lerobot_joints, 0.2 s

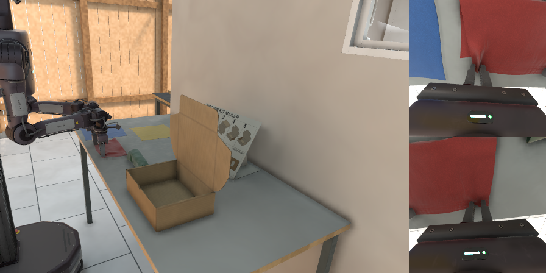R joints -4 3 -25 98 12 -94 12, 405 -96 814, 1 0 -100, 1 -100 0, 15. L joints -2 3 -30 97 26 -94 5, 398 81 814, 0 0 -100, 0 -100 0, 11. Torso joints 819. Base. Camera 176 -1575 1461, 46 82 -34, 88 -47 6
{"right_j1.pos": -3.5, "right_j2.pos": 2.9, "right_j3.pos": -24.7, "right_j4.pos": 98.2, "right_j5.pos": 12.1, "right_j6.pos": -93.6, "right_j7.pos": 12.5, "right_grip.pos": 13, "left_j1.pos": -2.4, "left_j2.pos": 3.4, "left_j3.pos": -30.4, "left_j4.pos": 97.5, "left_j5.pos": 25.6, "left_j6.pos": -93.7, "left_j7.pos": 5.3, "left_grip.pos": 10, "t1.pos": 819.4, "forward.pos": 0.0, "left.pos": 0.0, "turn_left.pos": 0.0}

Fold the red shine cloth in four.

{"right_j1.pos": -3.4, "right_j2.pos": 2.8, "right_j3.pos": -25.0, "right_j4.pos": 97.7, "right_j5.pos": 12.2, "right_j6.pos": -93.3, "right_j7.pos": 12.7, "right_grip.pos": 7, "left_j1.pos": -2.3, "left_j2.pos": 3.3, "left_j3.pos": -30.6, "left_j4.pos": 97.1, "left_j5.pos": 25.6, "left_j6.pos": -93.5, "left_j7.pos": 5.4, "left_grip.pos": 5, "t1.pos": 819.1, "forward.pos": 0.0, "left.pos": -0.1, "turn_left.pos": 0.0}
